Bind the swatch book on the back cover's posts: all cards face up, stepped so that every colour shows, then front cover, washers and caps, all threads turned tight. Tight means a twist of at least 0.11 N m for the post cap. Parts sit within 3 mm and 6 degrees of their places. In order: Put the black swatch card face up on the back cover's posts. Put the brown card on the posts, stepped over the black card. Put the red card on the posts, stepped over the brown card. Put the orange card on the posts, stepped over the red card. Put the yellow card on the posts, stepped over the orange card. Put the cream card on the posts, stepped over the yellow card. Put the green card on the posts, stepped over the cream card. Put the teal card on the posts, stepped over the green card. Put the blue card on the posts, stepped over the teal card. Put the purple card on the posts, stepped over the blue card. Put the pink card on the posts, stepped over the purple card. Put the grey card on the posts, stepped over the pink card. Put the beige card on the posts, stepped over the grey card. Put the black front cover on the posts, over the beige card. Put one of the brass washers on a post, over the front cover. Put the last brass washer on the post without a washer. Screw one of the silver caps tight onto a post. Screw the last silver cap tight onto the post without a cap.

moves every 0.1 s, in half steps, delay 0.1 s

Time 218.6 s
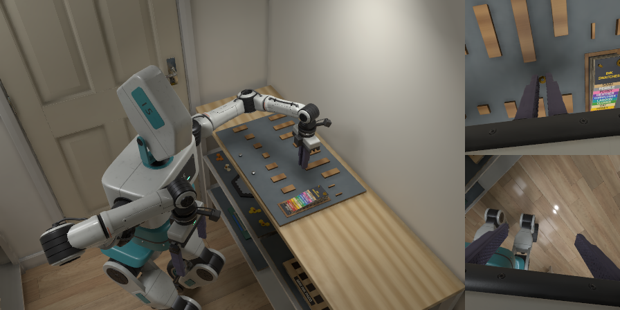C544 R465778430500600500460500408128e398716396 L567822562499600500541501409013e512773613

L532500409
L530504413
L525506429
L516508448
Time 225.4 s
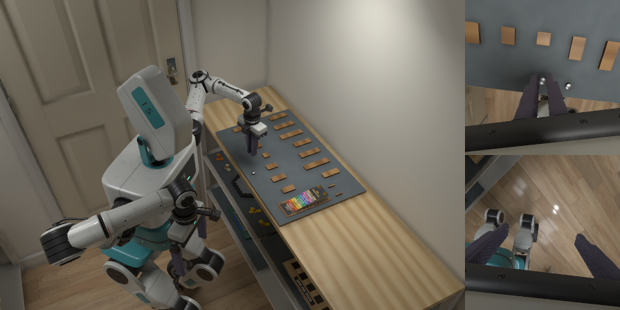C544 R465778430500600500460500408128e398715396 L517822584499600501568501426015e462764638

L582500432499454498500
L580500433499452498500
L577500433500452497500
L579500432500454497500
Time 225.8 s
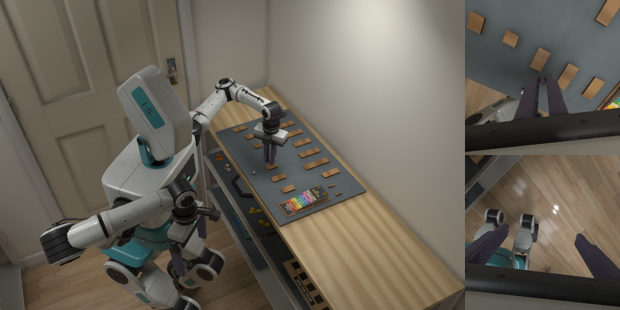C544 R465778430500600500460500408128e398715396 L534822569499600500589501455015e490770630

L580500433499454498500
L580500433499454498500e578514430
L580500433500454497500e569504429
L580500433500452497500e565502422
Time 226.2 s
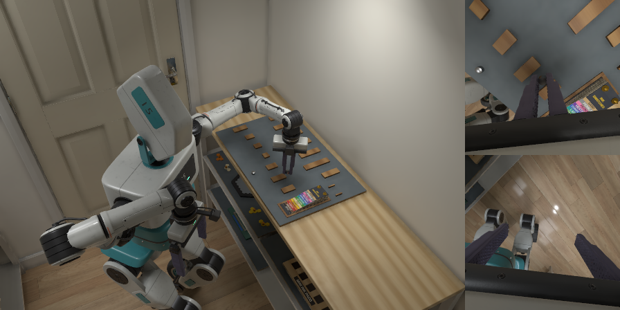C544 R465778430500600500460500408128e398715396 L552822554498600500599502488015e509775615

L580500433500452497500
L580500433500454497500
L581500435499454496500
L580500436499456496500
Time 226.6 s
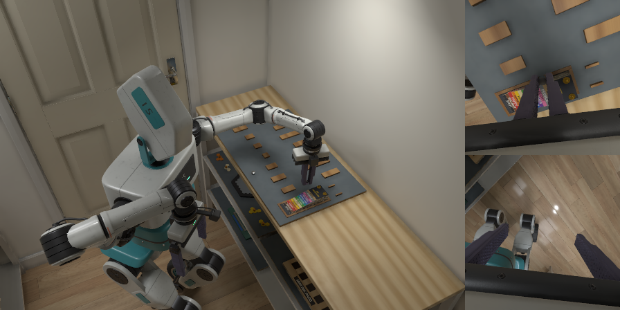C544 R465778430500600500460500408128e398716396 L569822539498600500597502524015e523776596

L575500440500460497500
L563502451500476497500
L548502464
L527500483
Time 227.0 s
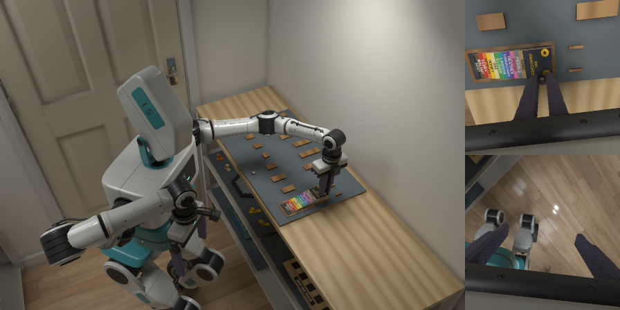C544 R465778429500600500460500408128e398716396 L583822526498600500589502546015e530774576

hold
L502500503500500497500
hold
hold
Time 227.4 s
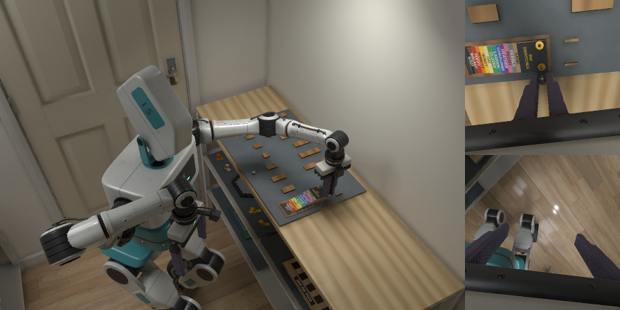C544 R465778430500600500461500408128e398716396 L586822525500600500589500546015e531773573

L493500515
L487500530
L489504526
L496506511
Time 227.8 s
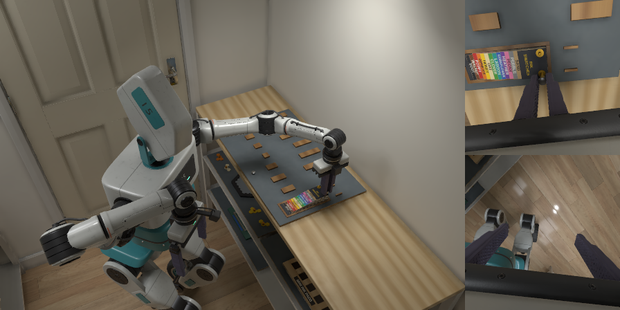C544 R465778430500600500460500408128e398716396 L584823529501600500589499546015e530774577

L498508501
L500510500
L500510500
L500508500
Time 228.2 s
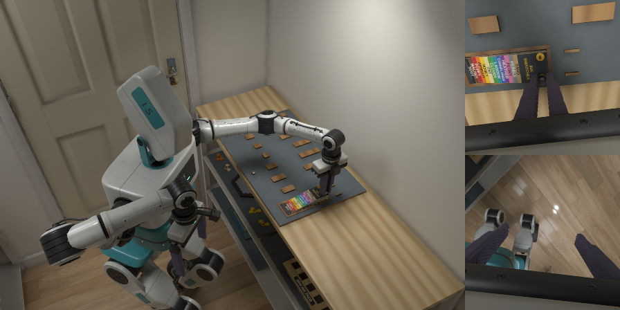C544 R465778430500600500460500408128e398716396 L584825529500600500589500546015e530775578

L500504500
L500502500500508500500
L500504500500548500500e501492502
L500504500500592500500
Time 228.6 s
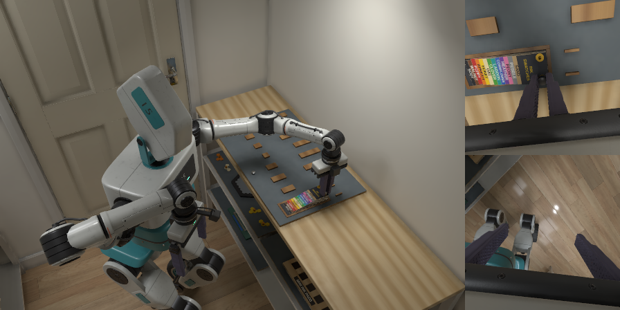C544 R465778430500600500461500408128e398715396 L584825530500600500595500532015e529775579

L500504500500614500500
L500504500500618500500
L500504500501616502500
L500504500501616502500e500492500
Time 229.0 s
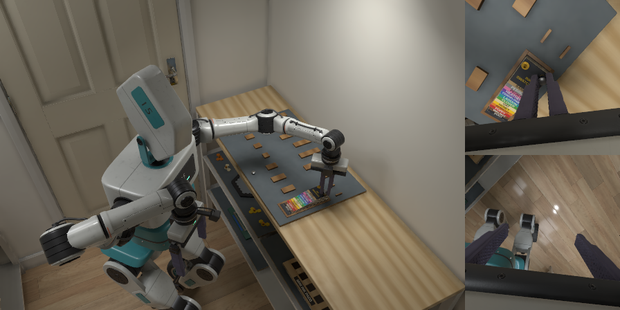C544 R465778430500600500460500408128e398715396 L584825530500600500591500458015e529774579

L500504500500616500500
L500502500500616500500
L500502500500618500500
L500504500500618500500
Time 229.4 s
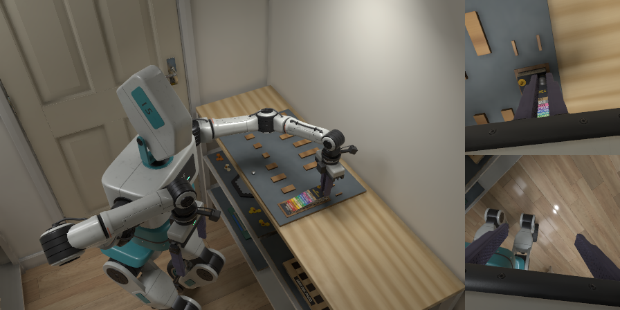C544 R465778430500600500460500408128e398716396 L584825529500600500525500403015e529773579

L500502500500616500500e500492503
L500502500501616502500
L500502500501616502500
L500502500500616500500
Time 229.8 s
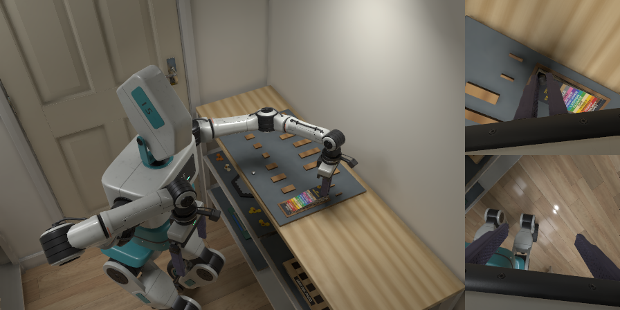C544 R465778430500600500460500408128e398715396 L584825529499600500441500419015e529772579

L500502500499616498500
L500502500500616500500e500492503
L500502500500616500500
L500502500500616500500
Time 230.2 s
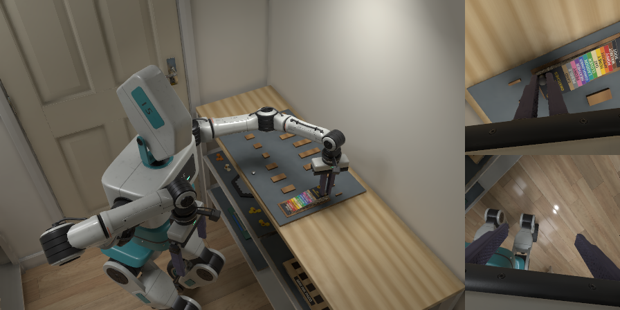C544 R465778430500600500460500408128e398715396 L584825529500600500400500506015e529771579

L500502500500616500500
L500502500500614500500
L500502500500614500500e499496506
L500502500500616500500
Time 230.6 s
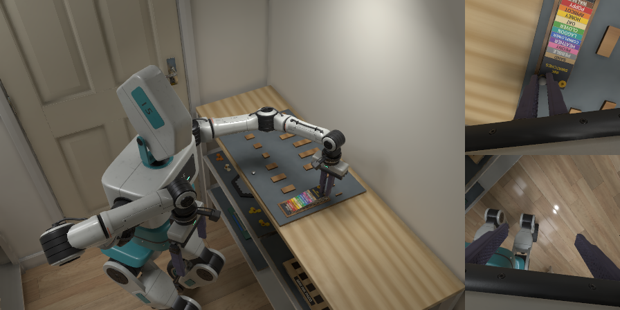C544 R465778430500600500460500408128e398716396 L583825529500600500440500580015e529771579

L500502500500616500500
L500502500500616500500
L500502500498616501500e501496504
L500502500498608501500
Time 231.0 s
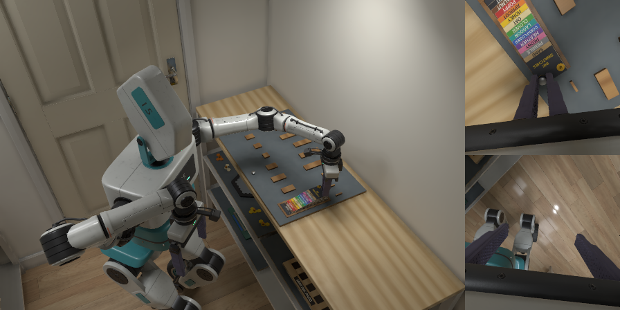C544 R465778430500600500461500408128e398716396 L583825529500600500513500599015e529771580

L500502500500568500500
L500502500500524500500
hold
hold
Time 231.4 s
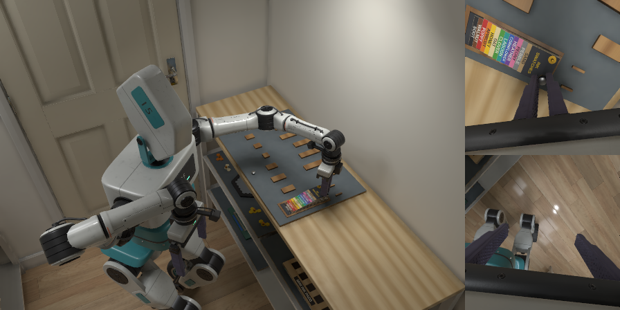C544 R465778430500600500460500408128e398715396 L583825529500600500552500585015e529770580

L500502500500500500510
L500502500500500500506
hold
L500502500500498500500
L500500500500490500500
L500498500500450500500
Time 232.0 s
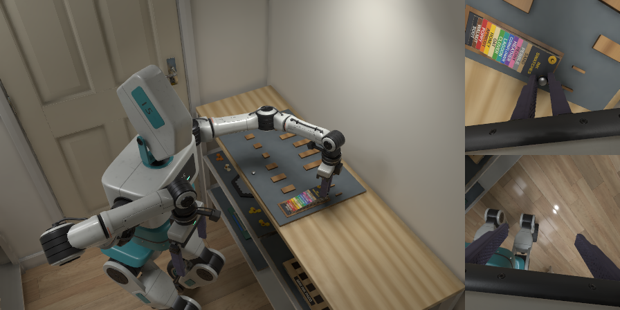C544 R465778430500600500460500408128e398715396 L583826529500600500551500586021e529771580

L502498499500406500500
L502498499500388500500e501498502
L500500500500384500500
L501500502500384500500
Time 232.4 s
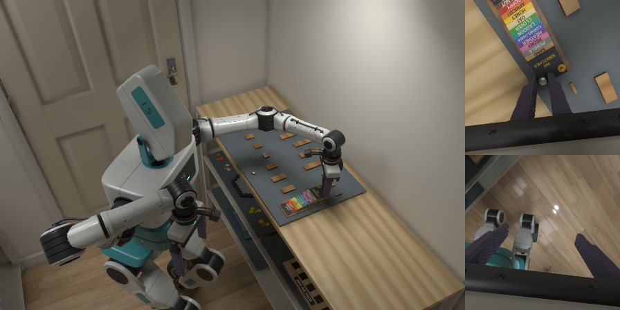C544 R465778430500600500460500408128e398715396 L584825529500600500485500599021e529771580

L500500500500384500500
L500500500500384500500e501498502
L500500500500384500500
L500498500500382500500
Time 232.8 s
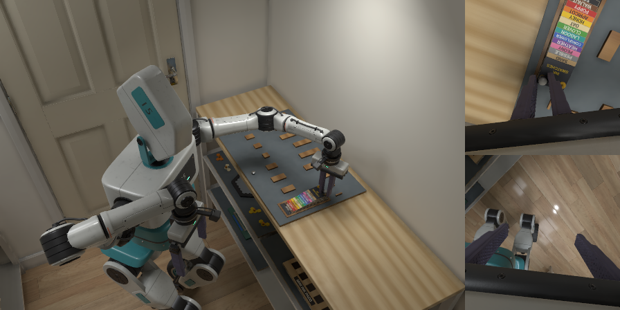C544 R465778430500600500460500408128e398716396 L584825530500600500414500551021e529771580

L500500500500382500500
L500500500501384502500e500500497
L500500500501384502500
L500500500500384500500
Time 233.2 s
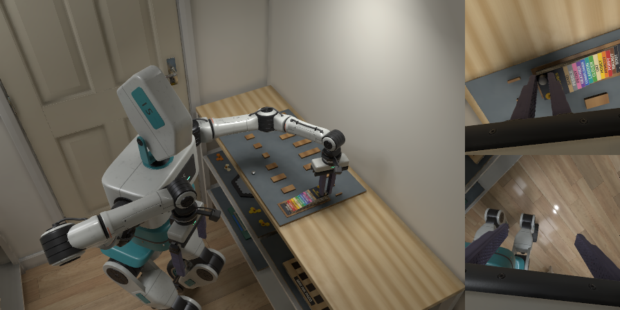C544 R465778430500600500460500408128e398716396 L584825529500600500411500455021e529772579

L500502500500384500500
L500500500500384500500e502498499
L500500500500384500500
L500498500500384500500
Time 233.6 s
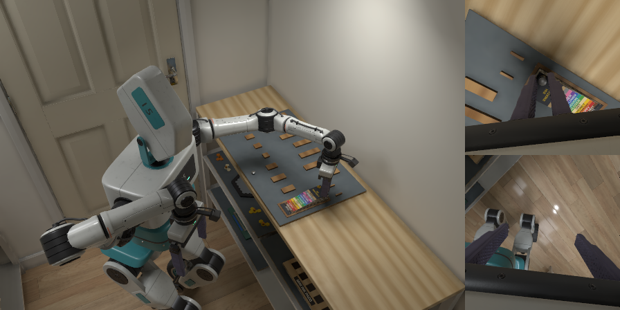C544 R465778430500600500460500408128e398716396 L584825529500600500467500406021e529773579

L498500501500384500500
L500502500500384500500e500500500
L500500500500384500500
L500500500500384500500
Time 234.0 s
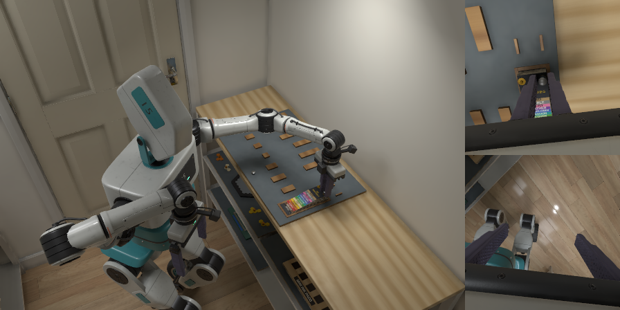C544 R465778430500600500460500408128e398715396 L584825530500600500552500415021e529773579

L500502500500384500500
L500500500500382500500e498504501
L500500500500382500500
L500498500500384500500
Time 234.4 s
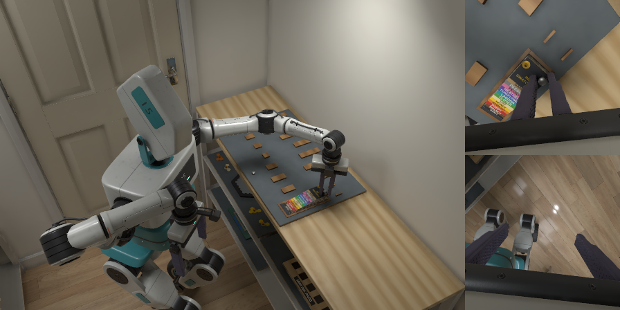C544 R465778430500600500460500408128e398715396 L584825530500600500599500487021e529774579

L499500498500392500479e498504501
L500500500499434498500
L500500500499478498500
L500500500500496500500
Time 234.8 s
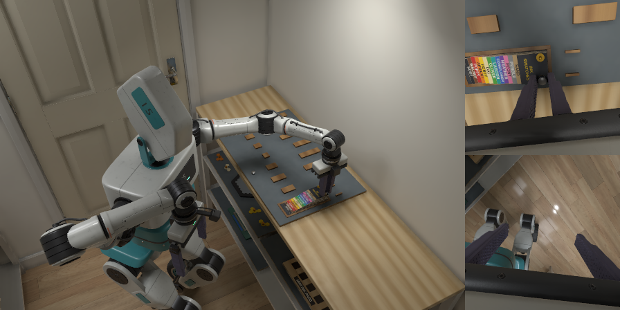C544 R465778430500600500461500408128e398716396 L584825530500600500588500548015e529775579

hold
hold
L500502500500508500500
L500502500500550500500
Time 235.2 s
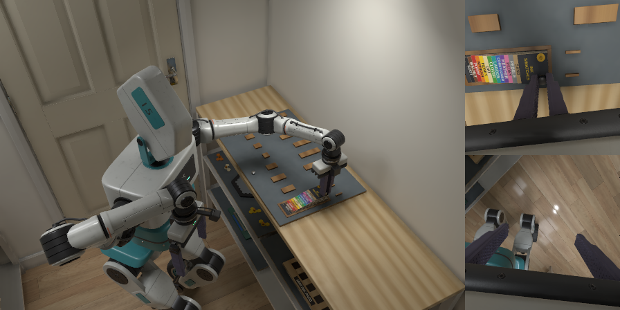C544 R465778430500600500460500408128e398716396 L584825530500600500588500548015e529775579

L500502500500594500500
L500502500500612500500e500494503
L500502500500616500500
L500502500500616500500
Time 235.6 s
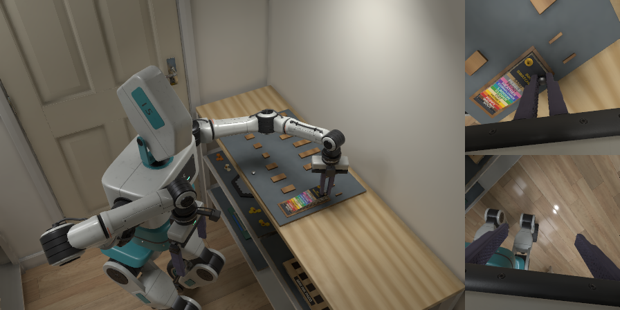C544 R465778430500600500460500408128e398716396 L584825530500600500595500470015e529774579

L500502500500616500500
L500502500500616500500e500492503
L500502500500616500500
L500502500500618500500
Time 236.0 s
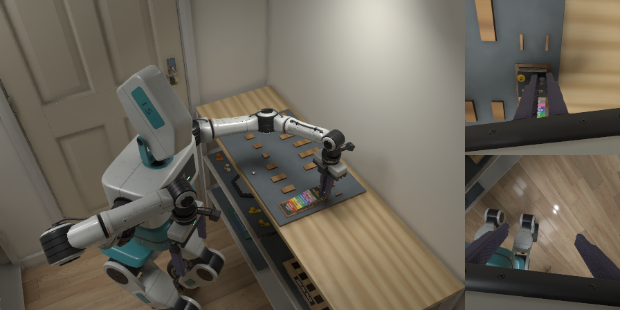C544 R465778430500600500460500408128e398715396 L584825529500600500547500412015e529773579

L500502500500618500500
L500502500500616500500
L500502500500616500500e501490502
L500502500500616500500
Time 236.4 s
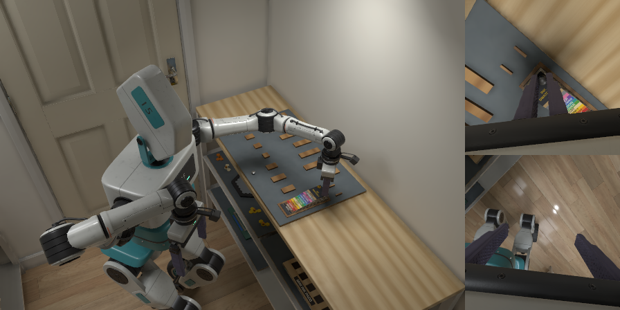C544 R465778430500600500460500408128e398715396 L584825529500600500461500408015e529773579

L500502500500616500500
L500502500500616500500
L500502500500616500500
L500502500500616500500
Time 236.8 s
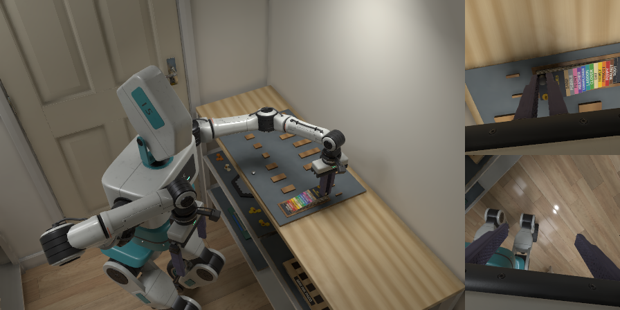C544 R465778430500600500460500408128e398716396 L584825529500600500402500482015e529772579

L500502500500616500500e501492502
L500502500500618500500
L500502500500618500500
L500502500500616500500
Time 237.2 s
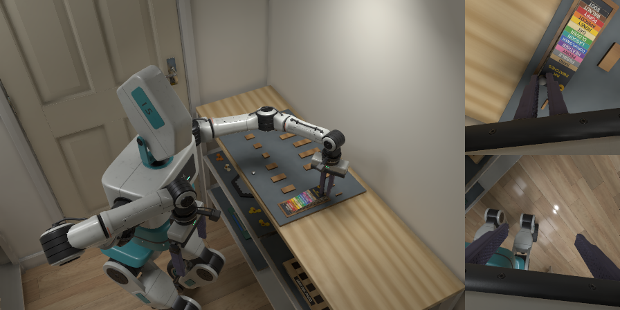C544 R465778430500600500460500408128e398716396 L584825529500600500418500557015e529771580

L500502500500616500500
L500502500500616500500e500494503
L500502500500616500500
L500502500500616500500
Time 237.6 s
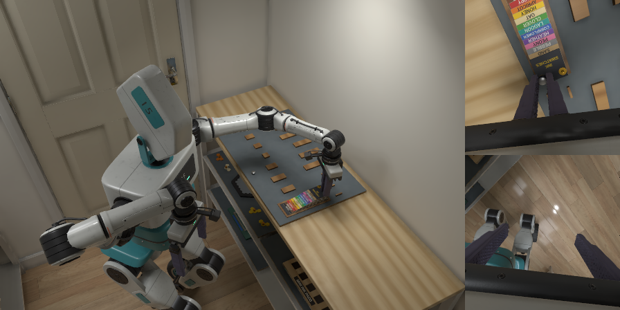C544 R465778430500600500460500408128e398715396 L584825529500600500491500600015e529771580

L500502500500608500500
L500500500500568500500
L500500500500524500500
hold
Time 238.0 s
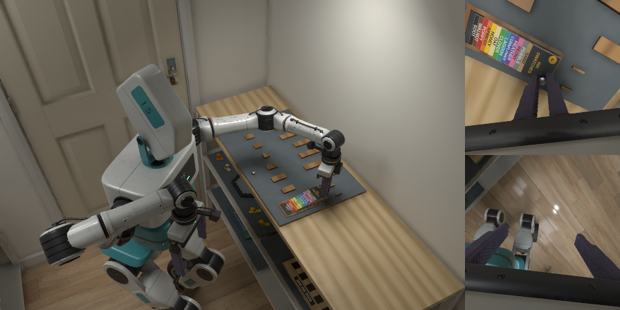C544 R465778430500600500460500408128e398715396 L584825529500600500552500586015e529771580

hold
L500500500500500500510
L500500500500500500506
hold
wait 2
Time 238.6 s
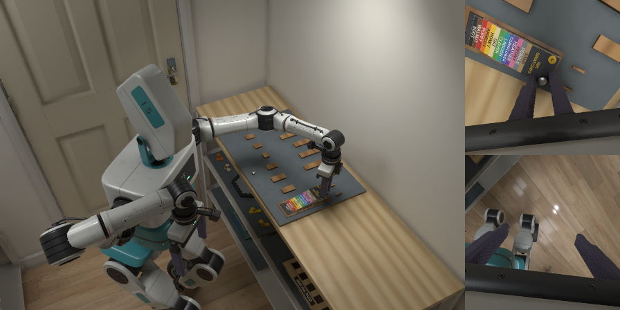C544 R465778430500600500460500408128e398715396 L583825529500600500552500585021e529771580

hold
L500500500500492500500
L500500500500450500500
L500500500500406500500e502498499
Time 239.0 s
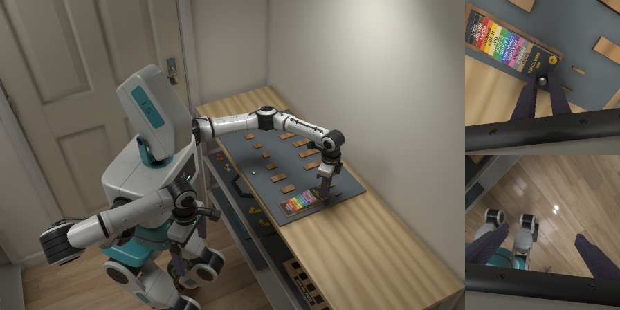C544 R465778430500600500460500408128e398715396 L583825530500600500538500593021e529771580

L502500499500388500500
L502500499500384500500
L500502500500384500500e501500502
L500500500500384500500
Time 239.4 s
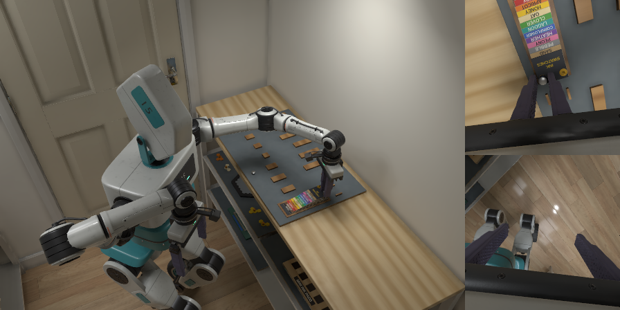C544 R465778430500600500460500408128e398715396 L584826529500600500464500593021e529771579

L501498502500384500500
L498500501500384500500
L500502500500384500500e501498502
L500500500500384500500
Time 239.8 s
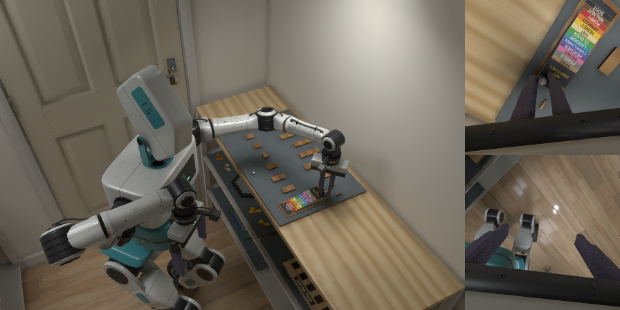C544 R465778430500600500461500408128e398716396 L584826530500600500405500531021e529772580

L500498500500382500500
L500500500500382500500
L500502500500384500500
L500500500500384500500e500500500
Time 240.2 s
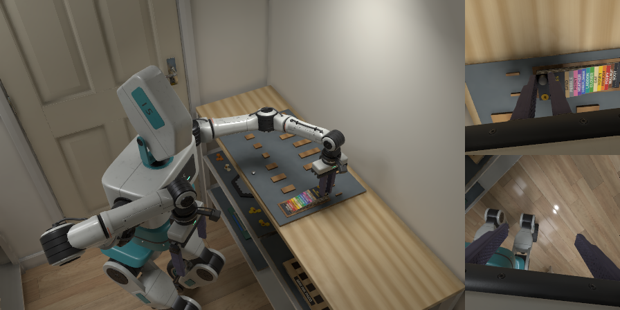C544 R465778430500600500461500408128e398716396 L584826529500600500416500446021e529772580

L500500500500384500500
L500500500500384500500
L500500500498384501500
L500500500498384501500e502498499
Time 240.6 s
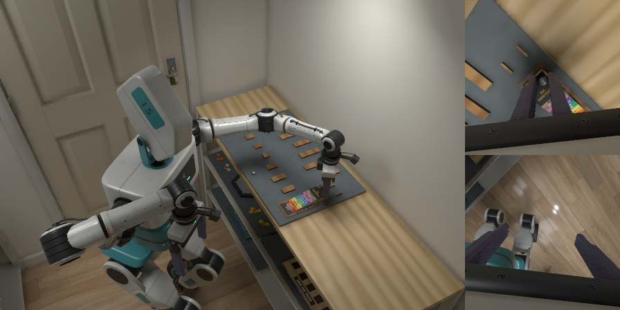C544 R465778430500600500460500408128e398716396 L584825530500600500500500400021e529773579

L500500500500384500500
L500500500500384500500
L497502500500384500500
L500500500500384500500
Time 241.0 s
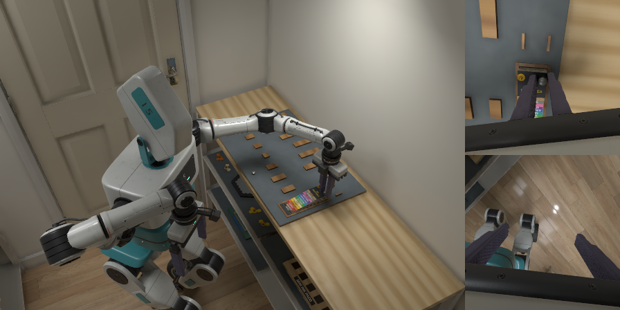C544 R465778430500600500460500408128e398716396 L584826530500600500577500437021e529774579

L500498500500384500500e500498500
L500500500500384500500
L500500500500384500500
L500500500500392500479
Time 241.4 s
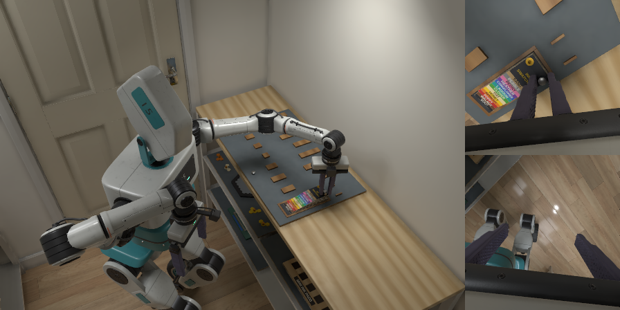C544 R465778430500600500460500408128e398716396 L584825530500600500600500509021e529774579

L500500500500432500500
L500500500500476500500
hold
hold
